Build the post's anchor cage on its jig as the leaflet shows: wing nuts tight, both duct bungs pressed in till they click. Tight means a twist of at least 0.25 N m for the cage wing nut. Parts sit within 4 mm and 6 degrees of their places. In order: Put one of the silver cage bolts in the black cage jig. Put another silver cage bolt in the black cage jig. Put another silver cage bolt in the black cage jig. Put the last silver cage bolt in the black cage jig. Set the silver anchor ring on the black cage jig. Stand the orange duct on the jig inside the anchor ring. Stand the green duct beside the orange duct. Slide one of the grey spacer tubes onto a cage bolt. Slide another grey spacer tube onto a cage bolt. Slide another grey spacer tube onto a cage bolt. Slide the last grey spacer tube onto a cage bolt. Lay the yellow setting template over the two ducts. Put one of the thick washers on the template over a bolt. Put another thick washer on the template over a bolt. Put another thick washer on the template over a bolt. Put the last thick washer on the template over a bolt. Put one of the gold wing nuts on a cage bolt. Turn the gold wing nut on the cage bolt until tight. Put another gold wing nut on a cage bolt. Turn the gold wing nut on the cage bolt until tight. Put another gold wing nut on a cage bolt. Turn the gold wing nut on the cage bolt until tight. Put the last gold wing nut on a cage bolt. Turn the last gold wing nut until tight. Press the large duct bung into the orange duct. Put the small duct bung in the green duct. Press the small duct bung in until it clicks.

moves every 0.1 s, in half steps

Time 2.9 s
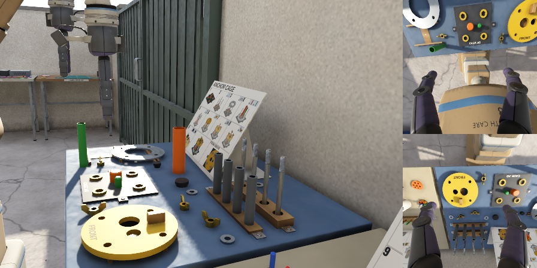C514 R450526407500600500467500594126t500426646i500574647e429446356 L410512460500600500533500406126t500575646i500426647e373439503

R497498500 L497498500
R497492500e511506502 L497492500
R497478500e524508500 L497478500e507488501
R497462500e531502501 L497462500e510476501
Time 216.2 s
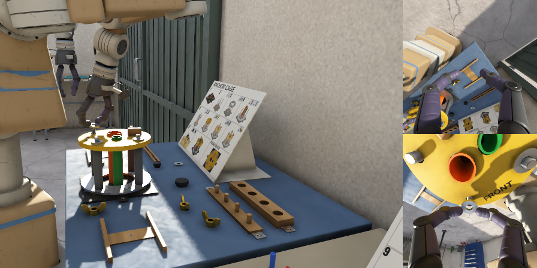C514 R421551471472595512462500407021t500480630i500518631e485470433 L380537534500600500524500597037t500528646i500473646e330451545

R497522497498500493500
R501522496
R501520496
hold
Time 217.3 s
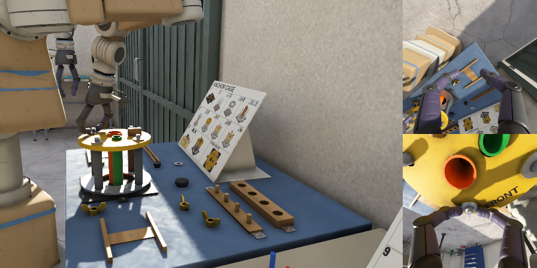C514 R421556470473596511462500408022t500479630i500518631e483473436 L380537534500600500524500597037t500528646i500473646e330451545

Rt500494500i500506500
Rt500493500i500510500
Ri500508500
hold
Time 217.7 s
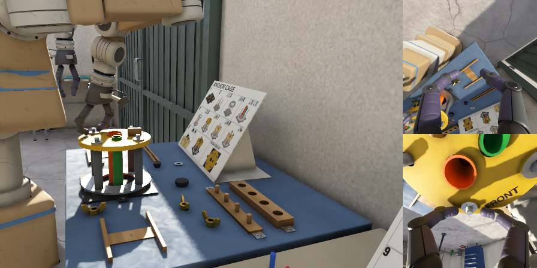C514 R421556470473596511462500408038t500472630i500527631e483473436 L380537534500600500524500597037t500528646i500473646e330451545

hold
hold
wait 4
R501476499500502500500
R504454501500506500500e502464491
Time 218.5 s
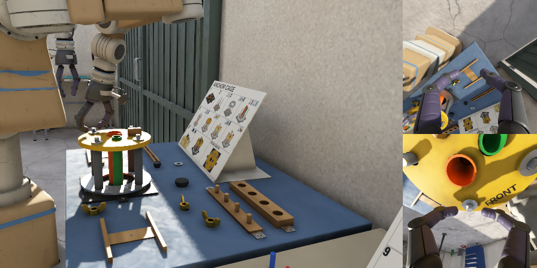C514 R421553471473596512461500408040t500471630i500528631e483472435 L380537534500600500524500597037t500528646i500473646e330451545

R519450509500512500500
R535456520500518503500
R560472537502530504500
R581488553503542503500
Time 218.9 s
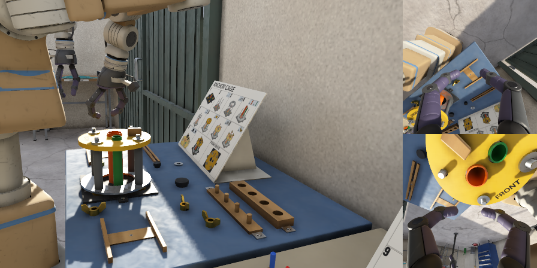C514 R431546477474595517445500416040t500471630i500528631e487466431 L380537534500600500524500597037t500528646i500473646e330450545

R593506561503550503500
R598518565504558504500
R596528564506562502500
R595536562506564502500
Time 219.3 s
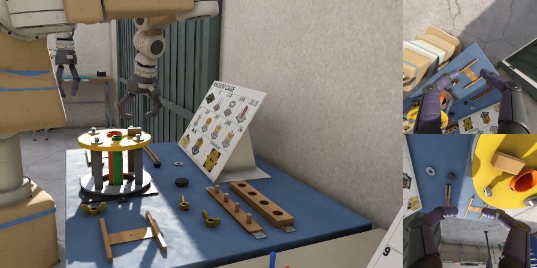C514 R452551492481594529415499447040t500471630i500528631e491471427 L380537534500600500524500597037t500528646i500473646e330451545

R593546561507566501500e500534506
R590554558507564501500
R583564554507562498500
R574576549507558498500
